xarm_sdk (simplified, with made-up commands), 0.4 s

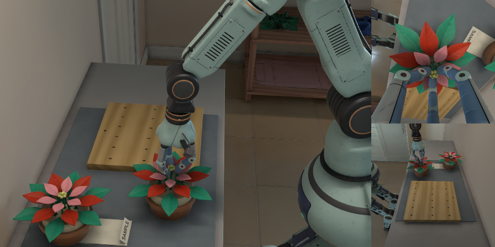R 404 64 145, 8 2 -100, 99 -11 7, 15, tips 0 -14 146, 14 9 148, -14 8 148. Base. Camera 318 1021 976, 5 -81 -59, -100 -7 2
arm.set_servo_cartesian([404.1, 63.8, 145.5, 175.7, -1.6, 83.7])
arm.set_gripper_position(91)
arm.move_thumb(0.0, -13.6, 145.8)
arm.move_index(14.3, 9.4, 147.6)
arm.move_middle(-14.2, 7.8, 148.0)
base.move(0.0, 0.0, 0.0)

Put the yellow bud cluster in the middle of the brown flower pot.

arm.set_servo_cartesian([404.1, 63.8, 147.3, 175.7, -1.6, 83.7])
arm.set_gripper_position(108)
arm.move_thumb(0.0, -15.8, 146.0)
arm.move_index(16.5, 10.5, 147.5)
arm.move_middle(-16.4, 8.8, 148.1)
base.move(0.1, 0.0, 0.0)
